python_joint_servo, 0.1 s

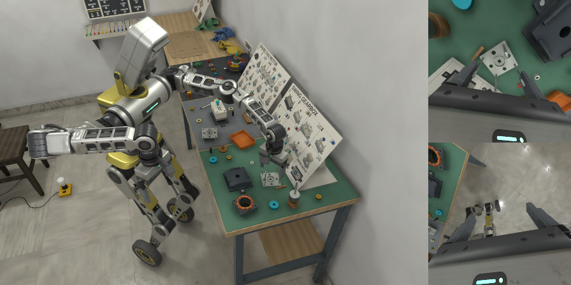R joints -20 127 35 106 -54 89 -147, 380 -309 293, 0 0 -100, 0 -100 0, 110. L joints 92 7 -112 36 -71 79 -76, 607 125 66, -1 0 -100, -97 23 1, 92. Torso joints 389. Base. Camera 890 -758 1055, -40 63 -67, 86 50 -5
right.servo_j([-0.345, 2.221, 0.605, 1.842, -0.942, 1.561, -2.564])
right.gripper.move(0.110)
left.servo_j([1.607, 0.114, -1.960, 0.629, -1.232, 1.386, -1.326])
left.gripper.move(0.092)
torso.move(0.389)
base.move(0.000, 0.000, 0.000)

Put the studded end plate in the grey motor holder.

right.servo_j([-0.343, 2.220, 0.605, 1.844, -0.942, 1.561, -2.564])
left.servo_j([1.655, 0.135, -1.951, 0.681, -1.227, 1.416, -1.289])
left.gripper.move(0.082)
